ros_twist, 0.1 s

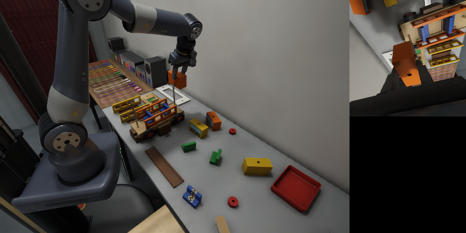R 466 294 261, -13 32 -94, -89 -45 -3, 39. Base. Camera 337 -426 594, 12 78 -62, 99 -16 -2

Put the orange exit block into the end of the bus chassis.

twist: {linear: {x: 0.010, y: 0.005, z: -0.027}, angular: {x: 0.00, y: 0.00, z: 0.00}}
gripper: {position: 0.030}
cmd_vel: {linear: {x: 0.000, y: 0.000}, angular: {z: 0.00}}
